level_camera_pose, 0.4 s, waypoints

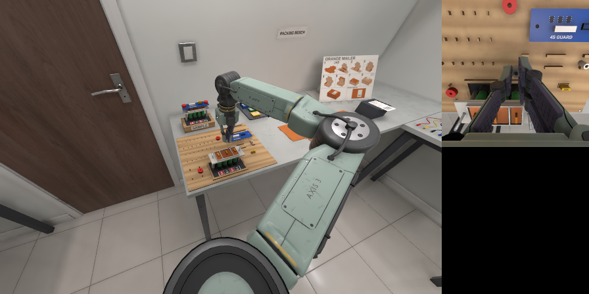R 25 441 515, 0 100 0, 94 0 35, 9. Base. Head 4 44. Camera 518, 0 70 72, 100 0 0
R506610379500600500594500535009 B500500500 E500500

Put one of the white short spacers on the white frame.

R520593360500600499593500535000 E499500
